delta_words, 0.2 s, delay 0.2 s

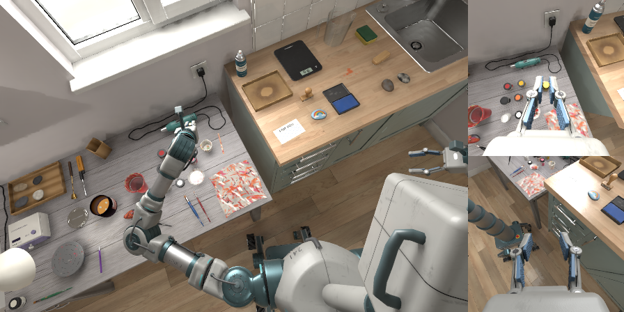R 531 856 298, -75 64 17, 22 -1 98, 51. L -240 839 469, -9 67 74, 99 1 11, 11. Base. Camera 1973, -8 92 37, 100 9 0

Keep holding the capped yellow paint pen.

R left 2 tipaway 0 L left 1 tipaway 0 close 10 B514616379
